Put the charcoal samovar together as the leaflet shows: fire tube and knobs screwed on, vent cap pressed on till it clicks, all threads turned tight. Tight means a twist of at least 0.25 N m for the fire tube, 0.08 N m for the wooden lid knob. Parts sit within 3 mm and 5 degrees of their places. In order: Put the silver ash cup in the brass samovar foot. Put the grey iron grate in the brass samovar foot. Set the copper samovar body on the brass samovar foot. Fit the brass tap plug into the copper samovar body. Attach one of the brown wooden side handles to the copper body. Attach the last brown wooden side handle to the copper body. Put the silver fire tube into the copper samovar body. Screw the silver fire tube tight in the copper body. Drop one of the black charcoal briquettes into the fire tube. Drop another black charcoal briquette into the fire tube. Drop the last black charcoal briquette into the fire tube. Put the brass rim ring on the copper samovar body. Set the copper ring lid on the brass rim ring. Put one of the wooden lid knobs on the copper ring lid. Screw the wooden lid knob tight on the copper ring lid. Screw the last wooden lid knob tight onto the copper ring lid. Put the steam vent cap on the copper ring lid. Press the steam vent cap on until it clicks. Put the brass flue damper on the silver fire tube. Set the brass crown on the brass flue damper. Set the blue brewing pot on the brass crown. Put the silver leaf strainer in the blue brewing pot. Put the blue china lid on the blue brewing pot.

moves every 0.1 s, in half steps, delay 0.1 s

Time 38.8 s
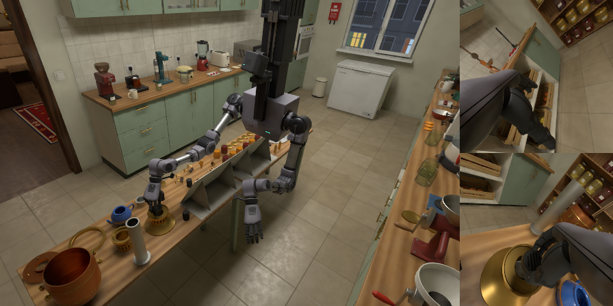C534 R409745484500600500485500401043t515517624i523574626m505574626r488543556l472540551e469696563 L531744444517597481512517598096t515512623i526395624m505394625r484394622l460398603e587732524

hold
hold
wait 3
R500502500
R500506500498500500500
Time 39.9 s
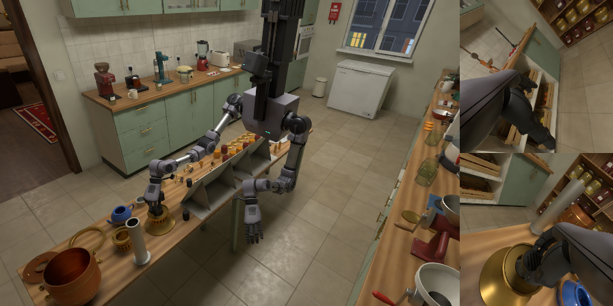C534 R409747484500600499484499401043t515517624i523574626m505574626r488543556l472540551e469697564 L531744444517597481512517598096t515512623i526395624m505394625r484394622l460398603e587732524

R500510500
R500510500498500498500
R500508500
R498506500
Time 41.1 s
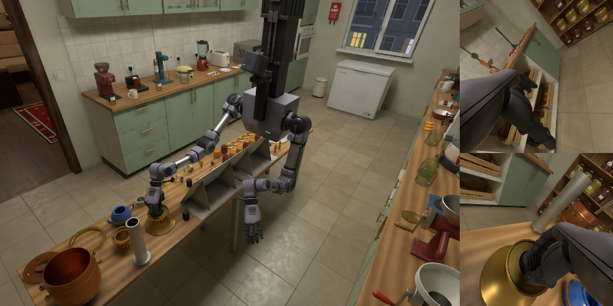C534 R409752484501600498484498401043t515517624i523574626m505574626r488543556l472540551e469697564 L531744444517597481512517598096t515512623i526395624m505394625r484394622l460398603e587732524

hold
hold
hold
hold
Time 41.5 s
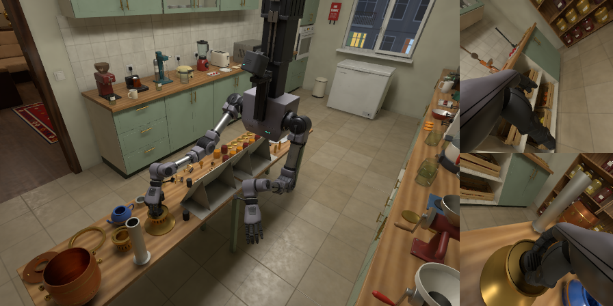C534 R409752484501600498484498401043t514516624i523574625m505574625r488543556l472540551e469697564 L531744444517597481512517598096t515512623i526395624m505394625r484394622l460398603e587732524

Rt501513498i500493499m500493498
Rt500506499i500497499m500497499
Rt500499500i500501500m500501500
hold
Rt500499500i500501500m500501500
Rt500499500i500501500m500501500
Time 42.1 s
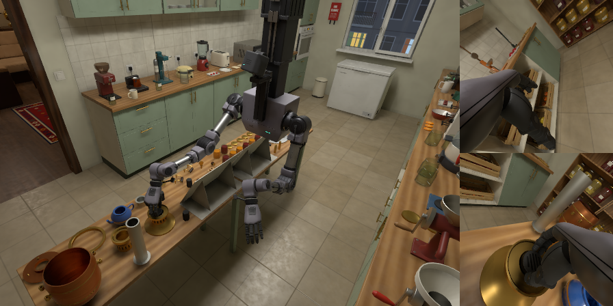C534 R409752484501600498484498401046t514515624i523575625m505575626r488543556l472540551e469697564 L531744444517597481512517598096t515512623i526395624m505394625r484394622l460398603e587732524

Rt500498500i500503500m500503500r500500501l500500501
Rt500495500i501506500m500507500r500499503l500499503
Rt501494500i501508500m500508500r500499505l501498505
Rr500499505l501498506
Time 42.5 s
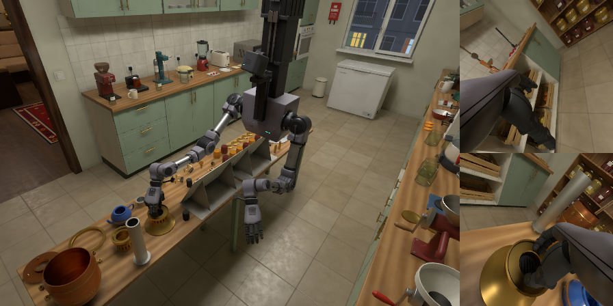C534 R409752484501600497484498401053t514512624i523580625m505580626r488542558l472539552e469697564 L531744444517597481512517598096t515512623i526395624m505394625r484394622l460398603e587732524

R500498500r500499505
R500492500r500499505l500500504
R500484500t500501500r500499504l500500502
R500474500t500501500
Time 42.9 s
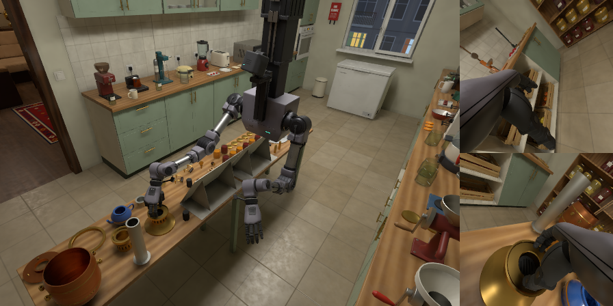C534 R409751484501600497484498401061t515508624i524584625m505584626r489541564l473538558e469697564 L531744444517597481512517598096t515512623i526395624m505394625r484394622l460398603e587732524

R500468500
R500472500
R500480500
R500490500
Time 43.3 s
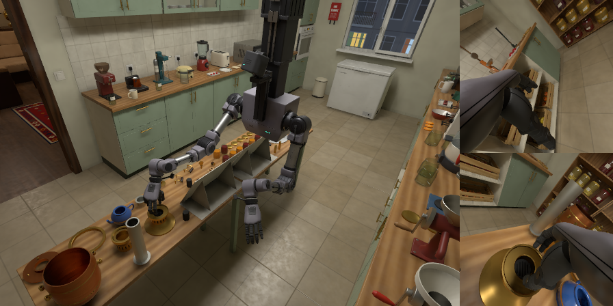C534 R409744484501600497484498401060t515509624i524584625m505584626r489540566l473538559e469698564 L531744444517597481512517598096t515512623i526395624m505394625r484394622l460398603e587732524

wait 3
Rt500497500i500504501m500502500r500499502l500500501
Rt500490500i501510501m500508500r501498515l501498507
Rt500483500i502517500m500515500r500511540l500502530
Rt500482499i502516499m500518500r497550553l495528547
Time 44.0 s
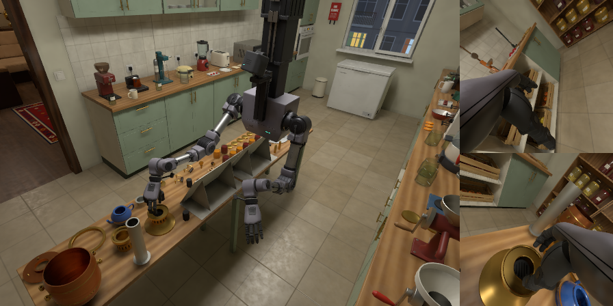C534 R409744484501600497484498401072t515503625i525591626m505589626r489538575l473536564e469698564 L531744444517597481512517598096t515512623i526395624m505394625r484394622l460398603e587732524

Ri501511498m500514499r495565539l488562537
Rr495554515l489556516
Rt500498499r498521500
Rm500501500r499509498l498510496
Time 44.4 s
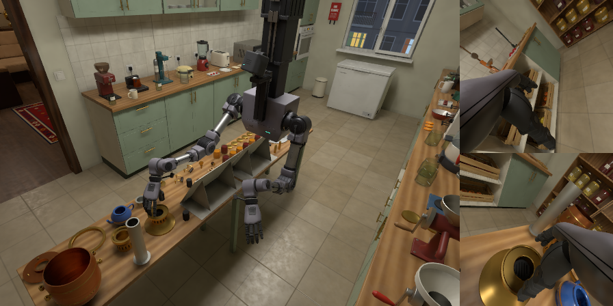C534 R409744484501600497484498401096t515489623i526605625m505605625r485598623l463589609e469697564 L531744444517597481512517598096t515512623i526395624m505394625r484394622l460398603e587732524

hold
Rl498507497
Rr500501500l499505497
Rl499504498
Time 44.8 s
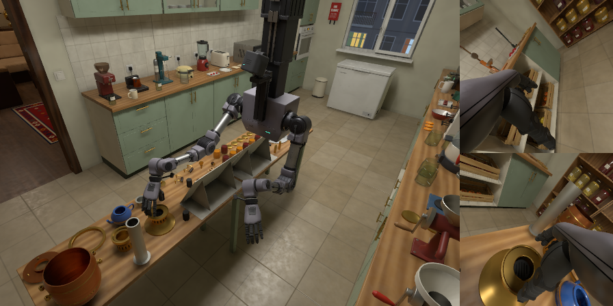C534 R409744484501600497484498401096t515488623i526606624m505606625r484607621l461599605e469698564 L531744444517597481512517598096t515512623i526395624m505394625r484394622l460398603e587732524

R500498500t500507501i500499500m500498500r500498500l500498501
R493494503498502502500t500511502i500495501m500494500r501494500l501495502
R485488505496504501500t500513501i499492501m500491500r501491500l502492504
R470478511494506501500t500512501i499491501m500490501r501490500l502492503
R455466516491508503500t500512500i499490500m500490500r501490500l501494503
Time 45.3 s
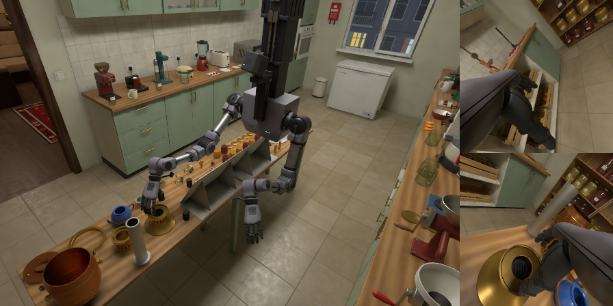C534 R407742485500600495482495402084t515500624i525599625m505599625r485599622l462594607e468698565 L531744444517597481512517598096t515512623i526395624m505394625r484394622l460398603e587732524

R441454522487510504500t500506500i499490500m500489500r501489500l502493502
R432448527485512505500t500506500i499489500m500489500r501489500l502492501
R428446530485512505500i500501500m500500501r500495500l501498500
R430448529485512505500t500509500i500499500m500501500r500497500l500501499
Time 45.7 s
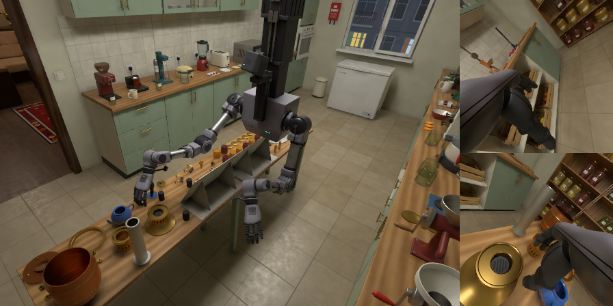C534 R393732490496599486475485404062t515509624i524586626m505586625r486586622l465581611e461696570 L531744444517597481512517598096t515512623i526395624m505394625r484394622l460398603e587732524

R437452524487512504500t500501500i500498500m500497500r500498500l499505498
R448460519489510504500i500496500m500495499r500497500l499502498
R461472514491506503500t500498500i500496500m500495500
R476482510494504501500t500501500i500500499m500500499l500500499
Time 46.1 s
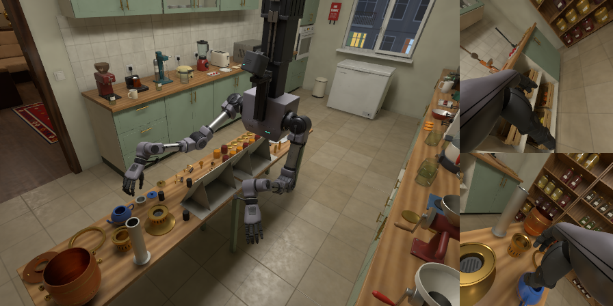C534 R380722494492597477468476408058t515512624i524585626m505584625r486583622l465583611e455693574 L531744444517597481512517598096t515512623i526395624m505394625r484394622l460398603e587732524

R489490504t501508500i500498500m500499500l500500499
R498498502t500499500i500498500m500499500
Rt500498500
Rm500499500
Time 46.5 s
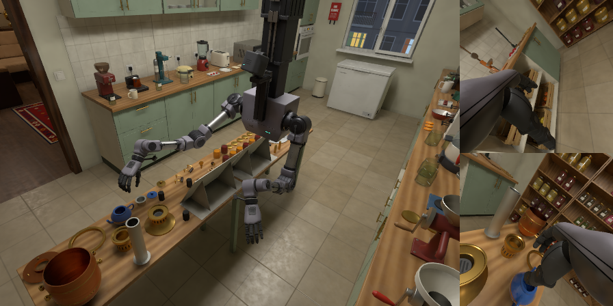C534 R378720495491597475467474409053t515515625i524583625m505583625r486582622l465582609e454692574 L531744444517597481512517598096t515512623i526395624m505394625r484394622l460398603e587732524

hold
B505498503
B515494508
R496498497500500502500 B526489514
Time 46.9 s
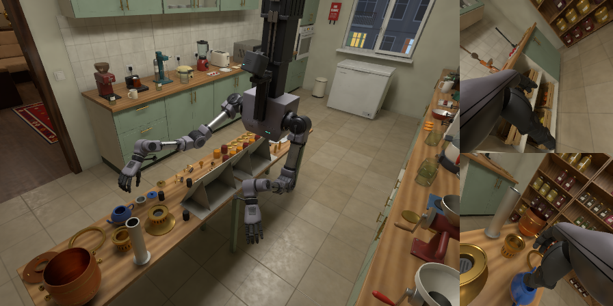C534 R378721494492597476467474409055t515512624i524582625m505582625r486582622l465582609e453692574 L531744444517597481512517598096t515512623i526395624m505394625r484394622l460398603e587732524

B536484520
B545481525
B552478529
B557476532
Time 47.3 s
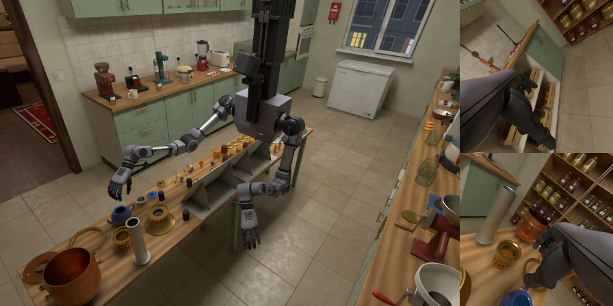C534 R368721473492597475474474407055t515512624i524582625m505582625r486582622l465582609e436693555 L525744433518597482505517598096t515512623i526395624m505394625r484394622l460398603e573732515

B560475533
B559476532
B558477532
B553479530
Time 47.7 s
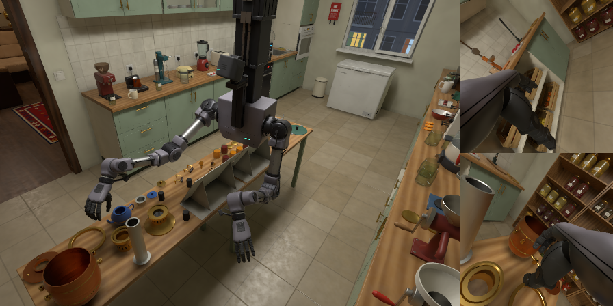C534 R356720440495597474483474405055t515512624i524582625m505582625r486582622l465582609e416692528 L516744416520597484495517598096t515512623i526395624m505394625r484394622l460398603e556732503

B548480527
B539483522
B529487517
B518492511
